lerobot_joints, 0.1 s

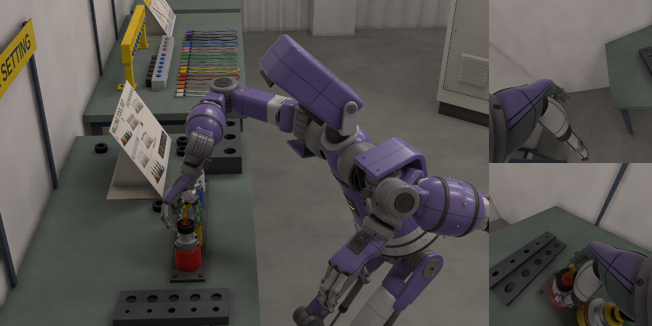R joints 125 64 -100 124 68 -60 82, 486 -157 155, -13 36 -93, 98 -12 -18, 50, tips 15 14 124, 25 79 126, 6 80 125, -10 43 56. L joints 103 117 -47 128 98 -73 27, 335 429 322, 0 0 -100, -99 -17 0, 96, tips 15 12 123, 21 -106 124, 4 -106 125, -13 -107 122. Torso joints 386. Base. Camera 922 1281 1217, -34 -79 -50, -91 40 -1
{"right_j1.pos": 124.8, "right_j2.pos": 64.0, "right_j3.pos": -99.8, "right_j4.pos": 123.8, "right_j5.pos": 67.8, "right_j6.pos": -59.6, "right_j7.pos": 82.0, "right_grip.pos": 52, "right_thumb_x.pos": 15.1, "right_thumb_y.pos": 14.3, "right_thumb_z.pos": 124.3, "right_index_x.pos": 24.6, "right_index_y.pos": 79.1, "right_index_z.pos": 125.7, "right_middle_x.pos": 6.2, "right_middle_y.pos": 80.0, "right_middle_z.pos": 125.2, "right_ring_x.pos": -10.0, "right_ring_y.pos": 42.5, "right_ring_z.pos": 56.0, "left_j1.pos": 103.4, "left_j2.pos": 117.4, "left_j3.pos": -47.3, "left_j4.pos": 127.8, "left_j5.pos": 97.6, "left_j6.pos": -73.3, "left_j7.pos": 26.6, "left_grip.pos": 100, "left_thumb_x.pos": 15.1, "left_thumb_y.pos": 12.0, "left_thumb_z.pos": 123.1, "left_index_x.pos": 21.1, "left_index_y.pos": -105.7, "left_index_z.pos": 124.2, "left_middle_x.pos": 4.0, "left_middle_y.pos": -106.2, "left_middle_z.pos": 125.3, "left_ring_x.pos": -12.5, "left_ring_y.pos": -106.9, "left_ring_z.pos": 121.5, "t1.pos": 385.9, "forward.pos": 0.0, "left.pos": 0.0, "turn_left.pos": 0.0}

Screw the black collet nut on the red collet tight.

{"right_j1.pos": 125.5, "right_j2.pos": 63.4, "right_j3.pos": -100.4, "right_j4.pos": 115.2, "right_j5.pos": 86.5, "right_j6.pos": -52.3, "right_j7.pos": 45.7, "right_grip.pos": 56, "right_thumb_x.pos": 15.0, "right_thumb_y.pos": 13.0, "right_thumb_z.pos": 124.3, "right_index_x.pos": 24.6, "right_index_y.pos": 81.1, "right_index_z.pos": 125.7, "right_middle_x.pos": 6.2, "right_middle_y.pos": 81.5, "right_middle_z.pos": 125.2, "right_ring_x.pos": -10.0, "right_ring_y.pos": 41.5, "right_ring_z.pos": 59.5, "left_j1.pos": 103.4, "left_j2.pos": 117.3, "left_j3.pos": -47.0, "left_j4.pos": 127.7, "left_j5.pos": 97.7, "left_j6.pos": -73.5, "left_j7.pos": 26.6, "left_grip.pos": 100, "left_thumb_x.pos": 15.1, "left_thumb_y.pos": 12.0, "left_thumb_z.pos": 123.1, "left_index_x.pos": 21.1, "left_index_y.pos": -105.6, "left_index_z.pos": 124.2, "left_middle_x.pos": 4.0, "left_middle_y.pos": -106.2, "left_middle_z.pos": 125.3, "left_ring_x.pos": -12.5, "left_ring_y.pos": -106.9, "left_ring_z.pos": 121.5, "t1.pos": 385.0, "forward.pos": 0.0, "left.pos": 0.0, "turn_left.pos": 0.0}
